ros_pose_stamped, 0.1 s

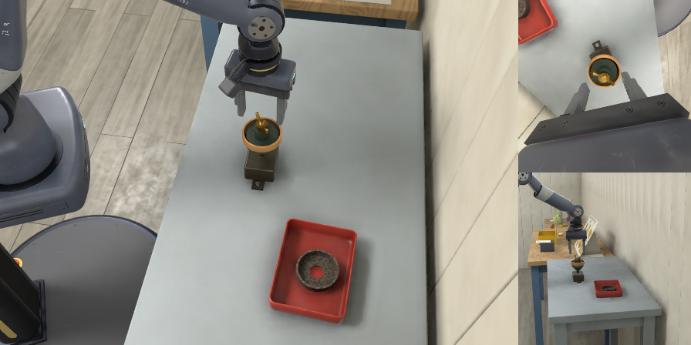R 511 -82 163, 0 0 -100, -85 53 0, 62. Camera 339 -721 904, 15 56 -81, 96 -26 -1
pose: {position: {x: 0.5112, y: -0.0816, z: 0.1631}, orientation: {x: -0.483, y: 0.876, z: 0.000, w: 0.002}}
gripper: {position: 0.0622}

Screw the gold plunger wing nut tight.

pose: {position: {x: 0.4922, y: -0.0779, z: 0.2066}, orientation: {x: -0.483, y: 0.876, z: 0.000, w: 0.002}}
